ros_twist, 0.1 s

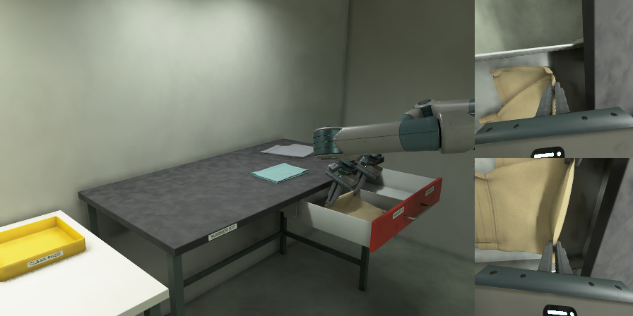R 634 -107 799, 34 0 -94, 94 1 34, 8. L 643 82 799, 34 0 -94, 94 1 34, 7. Base. Camera -172 1426 1432, 69 -67 -27, -70 -72 -2

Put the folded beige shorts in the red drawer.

right_twist: {linear: {x: 0.046, y: 0.002, z: -0.037}, angular: {x: -0.02, y: -0.03, z: 0.00}}
right_gripper: {position: 0.004}
left_twist: {linear: {x: 0.040, y: 0.003, z: -0.042}, angular: {x: 0.01, y: -0.05, z: 0.00}}
left_gripper: {position: 0.006}
cmd_vel: {linear: {x: 0.000, y: 0.000}, angular: {z: 0.00}}
